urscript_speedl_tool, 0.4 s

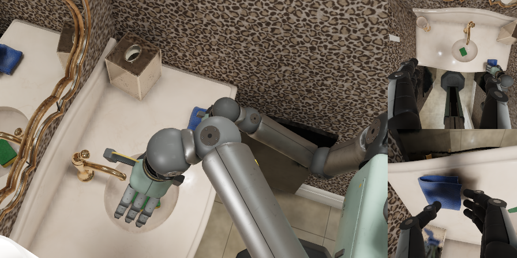R 102 1416 663, -17 96 23, -26 18 -95, 44, tips 0 -32 145, 23 30 146, 0 30 147, -23 30 147. L -64 924 301, -24 97 9, 32 0 95, 126, tips 0 76 145, 23 -74 147, 0 -74 147, -23 -74 147. Camera 2349, 4 91 42, 100 -4 0

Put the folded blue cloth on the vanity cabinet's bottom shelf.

speedl(in_tool([0.001, -0.006, 0.041, -0.03, 0.28, -0.14]), a=5) # right
rq_move(166) # right
set_thumb([0.000, 0.000, 0.000]) # right
set_index([0.000, 0.000, 0.000]) # right
set_middle([0.000, 0.000, 0.000]) # right
set_ring([0.000, 0.000, 0.000]) # right
speedl(in_tool([0.000, 0.000, 0.000, 0.00, 0.00, 0.00]), a=5) # left
rq_move(0) # left
set_thumb([0.000, 0.000, 0.000]) # left
set_index([0.000, 0.000, 0.000]) # left
set_middle([0.000, 0.000, 0.000]) # left
set_ring([0.000, 0.000, 0.000]) # left
